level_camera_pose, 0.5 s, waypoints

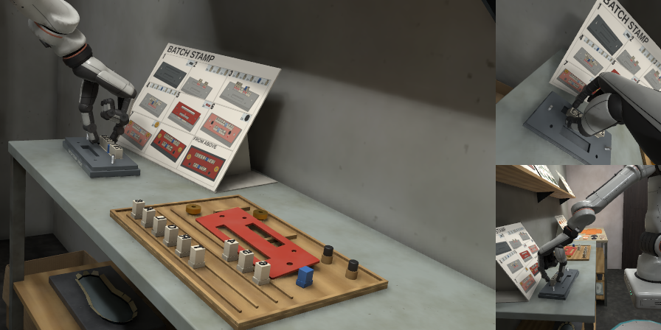R -297 337 1304, 0 100 0, 83 0 56, 10, tips 30 42 177, 30 90 178, 7 58 91, -14 54 83, -30 53 77. Base. Camera 388, 3 27 96, 99 -12 0
R426584576500600500583500556010t500500500i500500500m500500500r500500500l500500500 B500500500

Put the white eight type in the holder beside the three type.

R426578575500600500583500556010t500501500i499500500l501500501 B500501500
